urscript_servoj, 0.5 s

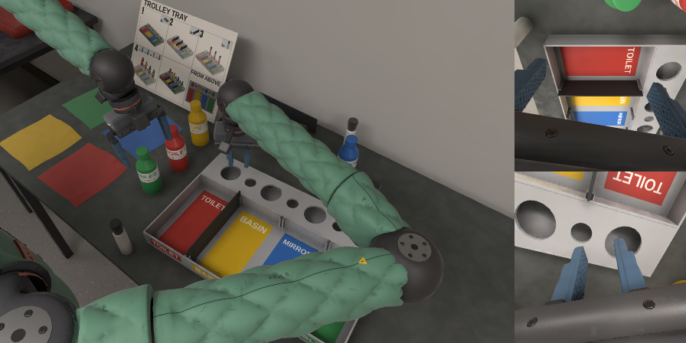R joints 87 40 -88 117 88 -91 42, 669 -84 134, -1 0 -100, -56 83 1, 30. L joints 121 43 -114 138 103 -61 -10, 506 64 222, 2 -21 -98, 99 -13 5, 110. Torso joints 613. Base. Camera 121 -577 922, 52 41 -75, 62 -79 0
servoj([1.5151, 0.6962, -1.5337, 2.0339, 1.5327, -1.5894, 0.7386]) # right
rq_move(185) # right
servoj([2.1185, 0.7470, -1.9860, 2.4012, 1.8051, -1.0600, -0.1671]) # left
rq_move(0) # left
set_torso([0.613])
set_base([0.000, 0.000, 0.0000])

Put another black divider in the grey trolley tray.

servoj([1.5251, 0.5704, -1.5349, 1.7571, 1.5299, -1.5890, 0.2144]) # right
servoj([2.1179, 0.7473, -1.9869, 2.4027, 1.8025, -1.0586, -0.1655]) # left
set_torso([0.614])
set_base([0.000, 0.000, -0.0001])
